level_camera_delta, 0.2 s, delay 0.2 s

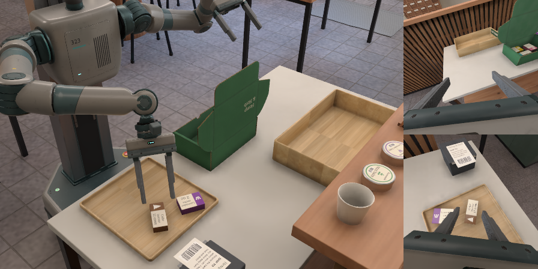R -123 847 836, 12 86 -49, -97 0 -24, 67. L 173 719 1617, 54 57 -61, -78 7 -62, 128. Base. Camera 927, 0 61 80, 100 1 0

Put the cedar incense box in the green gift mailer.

R499503491499502500500 L500500500500500500500 B500500500
